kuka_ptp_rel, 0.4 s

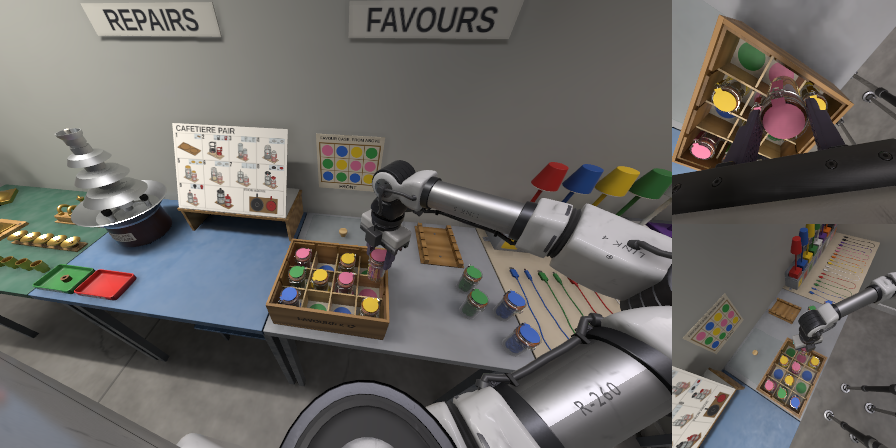R joints 59 110 -85 123 -71 83 99, 633 36 964, -1 0 -100, -57 -82 1, 49. Torso joints 615. Base. Camera 249 26 1413, 70 23 -67, 31 -95 0

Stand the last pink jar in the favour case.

PTP_REL {A1 -0.72, A2 0.07, A3 -0.25, A4 0.13, A5 -0.08, A6 -0.31, A7 0.93}
GRIP(38.6)
